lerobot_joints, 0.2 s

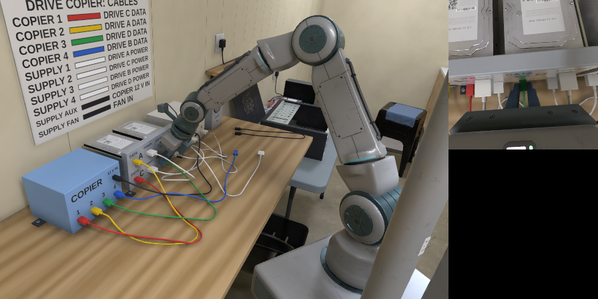R joints -4 31 29 105 -30 21 16, 589 282 41, 39 27 -88, 58 -81 0, 15. Torso joints 580. Base. Camera -248 565 548, 76 -45 -47, -48 -88 6
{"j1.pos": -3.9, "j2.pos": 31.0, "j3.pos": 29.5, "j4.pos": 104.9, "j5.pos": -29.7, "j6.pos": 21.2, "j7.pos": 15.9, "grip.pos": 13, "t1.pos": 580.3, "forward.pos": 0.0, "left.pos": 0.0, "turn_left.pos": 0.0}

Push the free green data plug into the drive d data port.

{"j1.pos": -3.7, "j2.pos": 30.8, "j3.pos": 29.7, "j4.pos": 105.1, "j5.pos": -29.5, "j6.pos": 21.5, "j7.pos": 15.7, "grip.pos": 0, "t1.pos": 580.4, "forward.pos": -0.1, "left.pos": 0.0, "turn_left.pos": 0.0}
